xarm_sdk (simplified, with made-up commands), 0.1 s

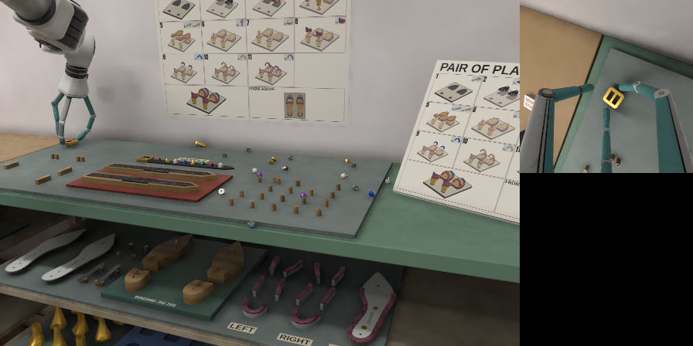R 674 243 37, 4 37 -93, -12 -92 -38, 57, tips 0 -35 200, 30 18 200, -30 18 199. Base. Camera -452 -863 361, 88 37 -30, 38 -93 -3
arm.set_servo_cartesian([674.2, 242.5, 37.3, -158.0, 0.3, -7.4])
arm.set_gripper_position(278)
arm.move_thumb(0.0, -34.9, 199.7)
arm.move_index(30.5, 17.6, 199.8)
arm.move_middle(-30.4, 17.5, 199.3)
base.move(0.0, 0.0, 0.0)

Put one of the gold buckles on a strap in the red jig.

arm.set_servo_cartesian([674.8, 242.4, 28.5, -158.0, 0.2, -7.4])
arm.set_gripper_position(279)
arm.move_thumb(0.0, -34.7, 199.7)
arm.move_index(30.6, 17.6, 199.8)
arm.move_middle(-29.8, 17.2, 199.3)
base.move(0.0, 0.1, 0.0)
